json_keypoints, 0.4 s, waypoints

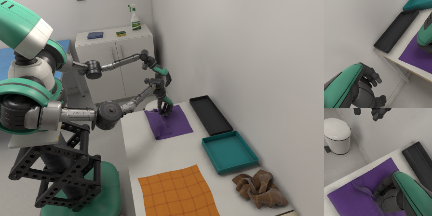R 574 59 25, -34 -16 -93, 84 40 -37, 0, tips 12 49 120, 19 55 125, 3 55 125, -12 49 122, -28 51 109. L 638 257 89, -1 0 -100, -94 34 1, 30, tips 15 -25 124, 21 -69 125, 4 -69 125, -12 -69 121, -28 -72 109. Base. Camera 403 -846 802, 15 77 -63, 97 -24 -5
{"right": {"points": [615.1, 78.5, 136.2, 566.1, 55.4, 28.6, 582.9, 63.3, 21.2], "thumb": [12.3, 48.7, 120.5], "index": [18.7, 54.7, 125.4], "middle": [2.9, 54.8, 125.3], "ring": [-12.5, 48.6, 122.0], "little": [-27.6, 50.9, 109.2]}, "left": {"points": [638.6, 256.5, 209.2, 614.7, 265.1, 89.4, 661.2, 248.0, 89.1], "thumb": [14.8, -24.5, 124.3], "index": [21.0, -69.2, 125.3], "middle": [3.9, -69.0, 125.1], "ring": [-12.4, -69.4, 121.3], "little": [-27.7, -71.9, 109.3]}, "base": [0.0, 0.0, 0.000]}

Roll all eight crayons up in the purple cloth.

{"right": {"points": [613.1, 76.0, 137.5, 568.8, 54.8, 27.5, 585.9, 62.8, 20.9], "thumb": [18.4, 65.5, 111.7], "index": [19.4, 38.6, 118.5], "middle": [4.1, 47.2, 121.5], "ring": [-12.5, 48.5, 122.0], "little": [-27.5, 50.8, 109.2]}, "left": {"points": [638.4, 256.7, 209.4, 614.5, 265.3, 89.5, 661.1, 248.3, 89.3], "thumb": [14.9, -24.6, 124.5], "index": [21.1, -68.7, 125.2], "middle": [3.9, -69.0, 125.0], "ring": [-12.4, -69.3, 121.2], "little": [-27.7, -71.5, 109.3]}, "base": [0.0, 0.1, 0.000]}
